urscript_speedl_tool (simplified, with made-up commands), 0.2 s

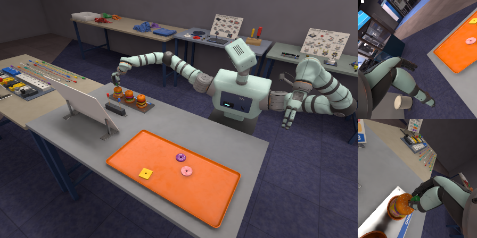R -414 669 1261, -4 100 -2, -84 -2 54, 13, tips 13 26 104, 18 51 106, 3 52 104. L 438 451 614, 0 100 0, 45 0 89, 81, tips 13 10 103, 18 -89 104, 3 -90 105. Base. Camera 782, 2 61 80, 100 -4 0

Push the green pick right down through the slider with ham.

right: speedl(in_tool([0.000, 0.000, 0.000, 0.00, 0.00, 0.00]), a=5)
right: rq_move(183)
right: set_thumb([-0.001, -0.024, 0.000])
right: set_index([0.001, 0.039, 0.000])
right: set_middle([0.000, 0.023, -0.001])
left: speedl(in_tool([0.000, 0.000, 0.000, 0.00, 0.00, 0.00]), a=5)
left: rq_move(0)
left: set_thumb([0.000, 0.000, 0.000])
left: set_index([0.000, 0.000, 0.000])
left: set_middle([0.000, 0.000, 0.000])
set_base([0.000, 0.000, 0.00])
